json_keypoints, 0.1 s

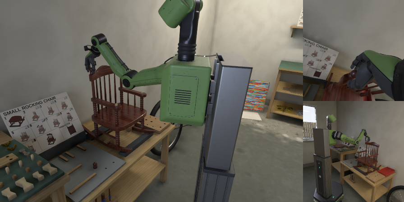R 648 -402 491, 0 0 -100, 79 -61 0, 37, tips 15 20 124, 24 72 125, 7 72 126, -10 40 64. Base. Camera 17 767 838, 18 -90 -39, -98 -21 3
{"arm": {"points": [648.5, -401.7, 610.5, 625.9, -384.3, 490.5, 671.0, -419.0, 490.5], "thumb": [14.6, 20.5, 123.9], "index": [24.3, 72.5, 125.0], "middle": [6.7, 72.2, 125.6], "ring": [-10.0, 40.1, 63.5]}, "base": [0.0, 0.0, 0.000]}

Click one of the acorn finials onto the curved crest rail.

{"arm": {"points": [647.7, -401.6, 623.3, 625.3, -384.6, 503.3, 669.9, -418.3, 503.3], "thumb": [14.6, 21.3, 123.9], "index": [24.3, 72.2, 124.9], "middle": [7.2, 72.8, 125.5], "ring": [-10.0, 40.0, 65.5]}, "base": [0.1, 0.0, 0.000]}
